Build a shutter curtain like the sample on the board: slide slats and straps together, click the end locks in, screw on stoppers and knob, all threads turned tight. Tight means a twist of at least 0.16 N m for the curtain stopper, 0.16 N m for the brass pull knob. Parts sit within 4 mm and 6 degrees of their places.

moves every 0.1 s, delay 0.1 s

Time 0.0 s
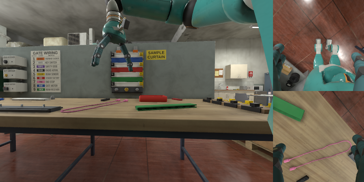C501 R480482343499600499427499431126t500425646i512574647m488574647e553436339 L433472256500600500572500570126t500575645i512426647m488426647e390430198 E457501

hold
R500497500 L500497500e498502503
R500491499e499501504 L500491500e495504507
R500483499e498499505 L501484499e495500509
R501478500500500501500e498493504 L501478499501500501500e497496509
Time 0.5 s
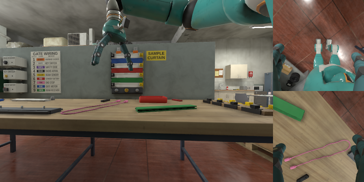C501 R481481342499600500427499431126t500425646i512574647m488574647e553440340 L434471256500600500572500570126t500575645i512426647m488426647e389435200 E457501

R501473499501500501500e498488502 L501474499e499492509
R501475499e498485500 L500475499e500489506
R500478500e498483499 L500478500e501486503
R500479500e500482498 L500480500500500500500e502484501
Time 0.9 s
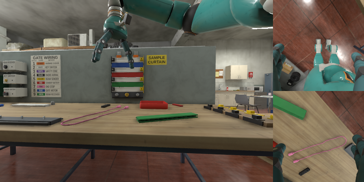C501 R482479341498600501427499432126t500425646i512574647m488574647e553444339 L435470255499600501572500570126t500575645i512426647m488426647e390440202 E457501

R500478499e500480497 L501478500e503483500
R500478499e500479496 L501477499e504482499
R500478499e501479495 L501479499e505482497
R500480500e501479494 L500480500e506483497
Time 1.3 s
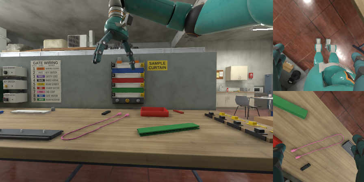C501 R483482339498600501427499431126t500425646i512574647m488574647e554447336 L436472253499600501572500570126t500575645i512426647m488426647e393445200 E457501

R500482500500500500500e500481493 L500481501e507484497
R499486501e500483493 L499485502e507487496
R498496502499500499500e498490494 L498494502499500499500e506494496
R498504502498500499500e496501498 L497502503e502504501
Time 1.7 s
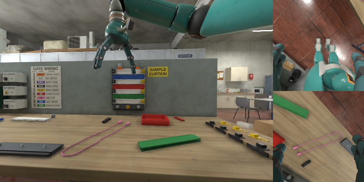C501 R483489339499600500427499432126t500425646i512574647m488574647e554452333 L436479253499600501572500570126t500575645i512426647m488426647e397451198 E457501

R498504502 Le500505502
hold
L501497499500500500500
hold
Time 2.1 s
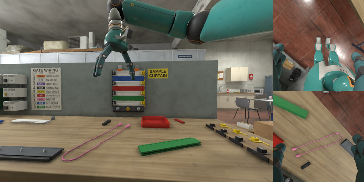C501 R483490340499600499427499431126t500425646i512574647m488574647e554453333 L436480253500600500572500570126t500575645i512426647m488426647e397453199 E457501

E500502
L500499500 E497516
E492538
E489553
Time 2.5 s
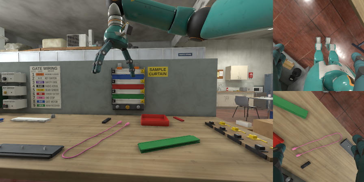C505 R482489339499600499428499431126t500425646i512574647m488574647e552452333 L436479252500600500571500570126t500575645i512426647m488426647e397451197 E456504

E490548
hold
hold
hold
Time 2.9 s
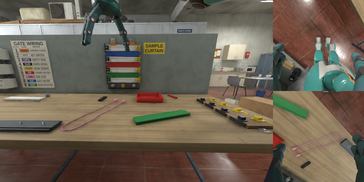C514 R478485337499600499430499428126t500425646i512574647m488574647e549448334 L435475249500600500568500573126t500575645i512426647m488426647e398448192 E454514

hold
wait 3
E508501
E531507
E564514
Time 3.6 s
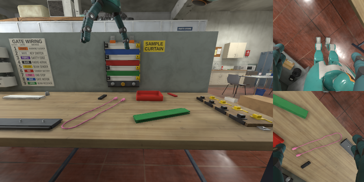C514 R480485337499600499429499429126t500425646i512574647m488574647e551448333 L435475250500600500570500572126t500575645i512426647m488426647e398447194 E455514

E597521
E619526
E624527
E612524
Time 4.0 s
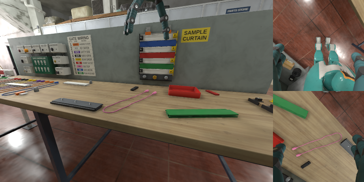C520 R526482336499600500407499464126t500425646i512574647m488574647e589446303 L450473274500600500593500537126t500575645i512426647m488426647e393445238 E479519

E585518
hold
hold
hold
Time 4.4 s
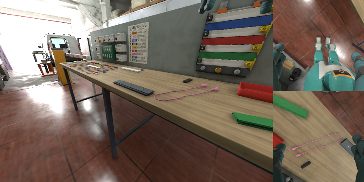C524 R562481320499600500400499498126t500425646i512574647m488574647e610444268 L470471288500600500600500503126t500575645i512426647m488426647e404443274 E499524

hold
hold
hold
hold
R497505502500489500500t500506500i500494500m500494500 L501506502500503500500t500494500i500506500m500506500e498498498
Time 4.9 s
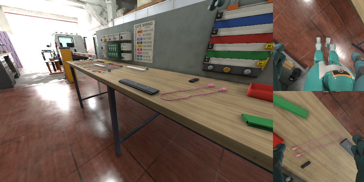C524 R564481319499600500400499500126t500425646i512574647m488574647e611444266 L470471288500600500600500502126t500575645i512426647m488426647e404443275 E500524

R493511504500477500500t500512500i500488500m500488500 L502513505500507500500t500488500i500512500m500512500e496497497
R489516507500466500500t500511500i500489500m500489500 L502520508501511500500t500488500i500512500m500512500e495498497
R487520508500457499500t500510499i500490499m500490499 L503526510501514500500t500490500i500511500m500511500e495499497
R486521509500453500500t500507500i500489500m500489500 L503530512500517500500t500493500i500511500m500511500e497502499
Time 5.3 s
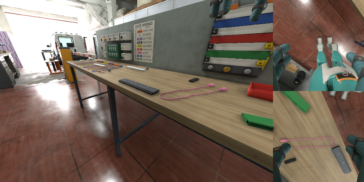C524 R559487322499600499412499452106t500438646i512561647m488561647e608447270 L471479292500600500599500486106t500562646i512439647m488439647e403442274 E500524

R486521509499452500500t500506500i500489500m500489500 L503533513500519500500t500495500i500511500m500511500e499512504
R486523509500453500500t500505500i500488500m500488500 L504536513500519500500t500495500i500510500m500510500e500520508
R486522509500452500500t500506500i500489500m500489500 L504536513500519499500t500494500i500504500m500504500
R486522509500452500500t500507500i500489500m500489500 L504536513500519499500t500492500i500504500m500504500
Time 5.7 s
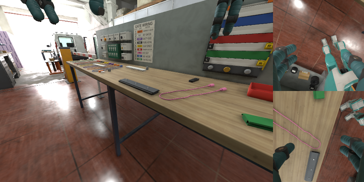C524 R552498326500600499475499403083t500446646i512546647m488546647e604453275 L473497298500600500589500455087t500554646i512451647m488451647e403449277 E500524

R486521509500452500500t500508500i500495500m500495500 L504534513501519500500t500498500
R486521508500452501500t500509500i500496500m500496500 L504534513501519500500t500488500i500514499m500514499
R486522508500452501500t500509500 L504535513500519500500t500498500i500501500m500501500
R486522509500452500500t500501500i500495500m500495500 L504535514500518500500t500497500i500502500m500502500
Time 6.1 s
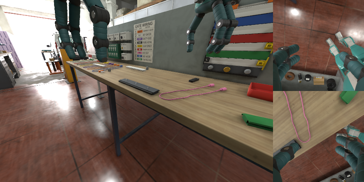C524 R546508330501600499546499411068t500456646i512541647m488541647e599460280 L475512304500600500572500431072t500547646i512457647m488457647e404459280 E500524

R486522510500452500500t500513498i500486498m500486498 L504534513501518499500t500502499i500494500m500494500
R486522509500452501500t500503500i500500499m500500499 L503530511501516499500
R486522508500452501500t500502500i500503500m500503500 L503525509500514500500i500497500m500497500
R487521509500452500500i500507501m500507501 L502518507500510500500
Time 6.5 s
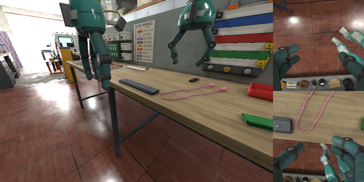C524 R540517334501600499593499465061t500460646i512538646m488538646e593465283 L476524308500600500554500416078t500548645i512453647m488453647e406467282 E500524

R487522509500452500500 L501512504500506500500
R486523508500452501500
R486522508500452501500
R487521509500453501500 L501499500501500500500
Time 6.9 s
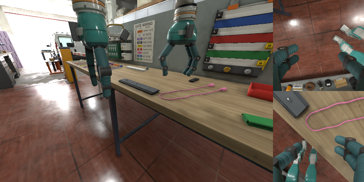C524 R535526338501600500596499527063t500459646i512540647m488540647e587471286 L476527309500600500551500414078t500548645i512453647m488453647e407469282 E500524

R487520508500456501500
R490515506500467500500 L500500500
R493509504500478500500
R497504502500488500500
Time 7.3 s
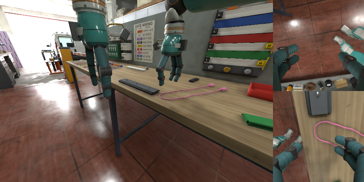C524 R530533341501600499569500573063t500459646i512540647m488540647e582474288 L476526309500600501551501414078t500548645i512453647m488453647e407469282 E500524

hold
hold
hold
R500500500 B502501500
B505503500
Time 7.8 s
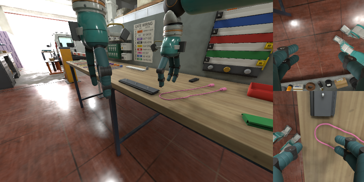C524 R530533341501600500568500574063t500459646i512540647m488540647e581474288 L476526309500600501551501414078t500548645i512453647m488453647e407469283 E500524

B508506500
B512509500
B515511499
B518513499
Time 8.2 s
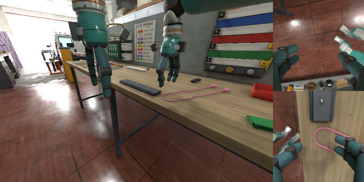C524 R530533341501600500568500574063t500459646i512540647m488540647e581474288 L476526309500600501551501414078t500548645i512453647m488453647e407469283 E500524

B522515500
B525518500
B528520499
B530522499
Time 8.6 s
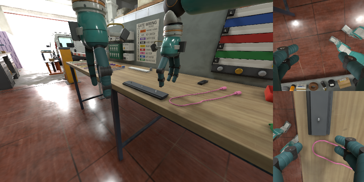C524 R530533341501600500568500574063t500459646i512540647m488540647e580474290 L476526309500600501551501414078t500548645i512453647m488453647e406469284 E500524

B533523499
B536525499
B539527499
B541529499
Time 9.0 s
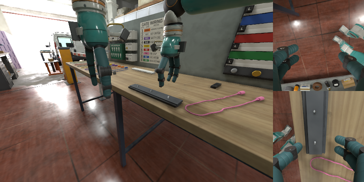C524 R530533341501600500568500574063t500459646i512540647m488540647e581474288 L476526309500600501551501414078t500548645i512453647m488453647e407469283 E500524

B543531499
B545532499
B547534499
B549535499
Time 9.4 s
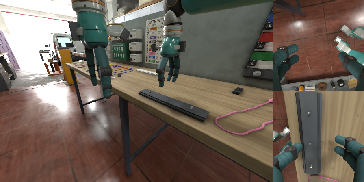C524 R530533341501600500568500574063t500459646i512540647m488540647e581474288 L476526309500600501551501414078t500548645i512453647m488453647e407469283 E500524

B551536499
B552537499
B553537499
B554538498
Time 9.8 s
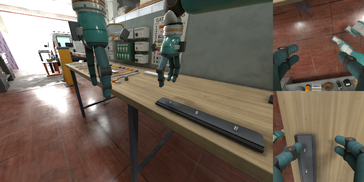C524 R530533341501600499568500574063t500459646i512540647m488540647e579474291 L476526309500600501551501414078t500548645i512453647m488453647e405469285 E500524

B555539498
B556540499
B556540499
B556539499
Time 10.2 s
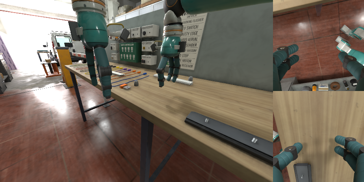C524 R530533341501600499568500574063t500459646i512540647m488540647e581474288 L476526309500600501551501414078t500548645i512453647m488453647e407469282 E500524

B555539499
B555539498
B555539498
B554538499
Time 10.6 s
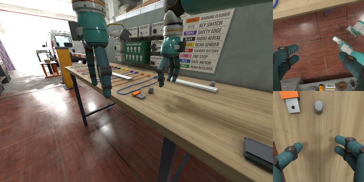C524 R530533341501600499568500574063t500459646i512540647m488540647e579474291 L476526309500600501551501414078t500548645i512453647m488453647e405469285 E500524

B553538499
B552537499
B551536499
B550535499
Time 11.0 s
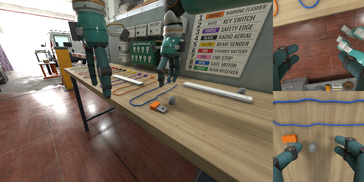C524 R530533341501600499568500574063t500459646i512540647m488540647e579474291 L476526309500600501551501414078t500548645i512453647m488453647e405469285 E500524

B548534499
B546533499
B544531499
B542530499
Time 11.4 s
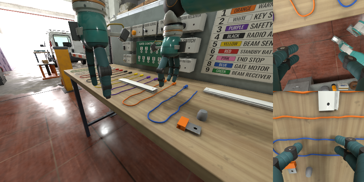C524 R530533341501600499568500574063t500459646i512540647m488540647e581474288 L476526309500600501551501414078t500548645i512453647m488453647e407469282 E500524

B539528499
B537526499
B534524499
B531522499
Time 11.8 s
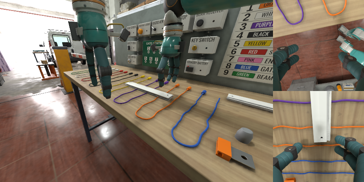C524 R530533341501600499568500574063t500459646i512540647m488540647e580474290 L476527309500600500551501414078t500548645i512453647m488453647e406469284 E500524

B529520499
B526518499
B523516499
B519514500
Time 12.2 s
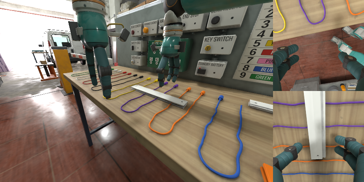C524 R530533341501600499568500574063t500459646i512540647m488540647e581474289 L476527309500600500551500414078t500548645i512453647m488453647e406469283 E500524

B516512500
B513509500
B509507500
B506504500
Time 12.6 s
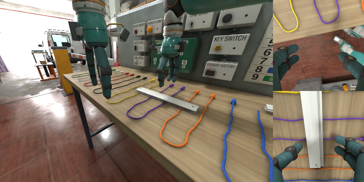C524 R530533341501600499568500574063t500459646i512540647m488540647e581474288 L476527309500600500551500414078t500548645i512453647m488453647e407469283 E500524

hold
hold
hold
hold
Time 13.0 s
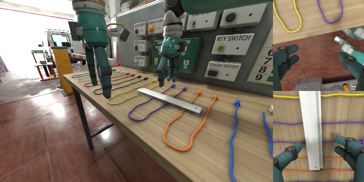C524 R530533341501600499568500574063t500459646i512540647m488540647e581474288 L476526309500600501551501414078t500548645i512453647m488453647e407469282 E500524

hold
R498509498
R496518495
R495524494
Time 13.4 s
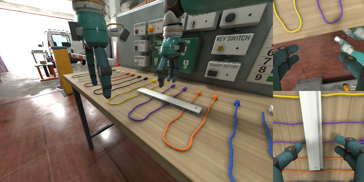C524 R530536340501600499568500574063t500459646i512540647m488540647e581476288 L476526309500600501551501414078t500548645i512453647m488453647e407469282 E500524

R495524495
R496521496
R498517498
R500514500
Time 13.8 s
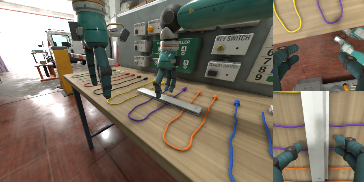C524 R528545338501600499568500574063t500459646i512540647m488540647e581481288 L476526309500600501551501414078t500548645i512453647m488453647e407469282 E500524

R501512500
R500507500
hold
R500502500500500501500
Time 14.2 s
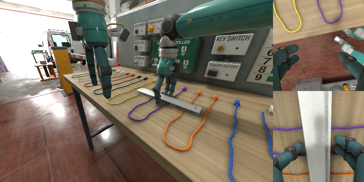C524 R528549338501600500568500574063t500459646i512540647m488540647e581483288 L476526309500600501551501414078t500548645i512453647m488453647e407469282 E500524

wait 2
R500501500
R500500500t500504500i500496500m500496500
Rt500505500i500495500m500495500
Rt500505500
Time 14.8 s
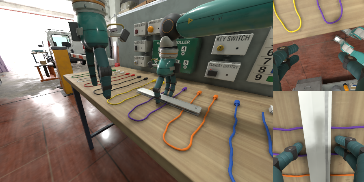C524 R528549338500600500568500574059t500462646i512538647m488538647e581482287 L476527309500600500551501414078t500548645i512453647m488453647e407469282 E500524

Rt500505500i500495500m500495500
Rt500505500i500495500m500495500
Rt500505500i500495500m500495500
Rt500505500i500495500m500495500
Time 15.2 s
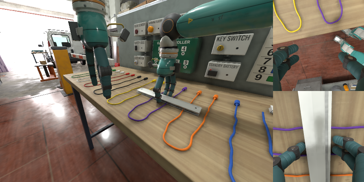C524 R528549338500600500568500574050t500467646i512534647m488534647e581482287 L476526309500600501551501414078t500548645i512453647m488453647e407469282 E500524

Rt500506500i500495500m500495500
Rt500501500i500499500m500499500
Rt500510497i500493498m500492498
Rt500521493i500485496m500484496
Rt500528489i500479494m500478494
hold
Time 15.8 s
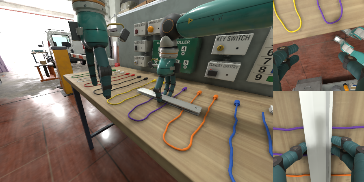C524 R528549338500600500568500574042t500471645i512531646m488531646e581483287 L476526309500600501551501414078t500548645i512453647m488453647e407469282 E500524

Rt500527490i500478494m500478494
hold
hold
R500490500
R500479500
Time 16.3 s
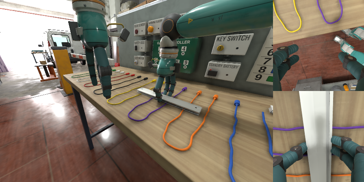C524 R528546338500600500568500574042t500472645i512531646m488531646e581482287 L476526309500600501551501414078t500548645i512453647m488453647e407469282 E500524

R500473499
R501475495500503500500
R502481490500517499500
R503488484500533499500
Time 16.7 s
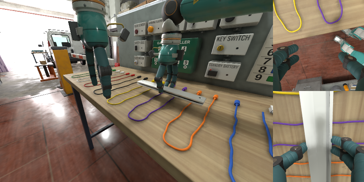C524 R528537336500600500575500566042t500472645i512531646m488531646e584476287 L476526309500600501551501414078t500548645i512453647m488453647e407469282 E500524

R504493479500543500500
R506495476500547500500
R506495474500549500500
R506495473500549500500
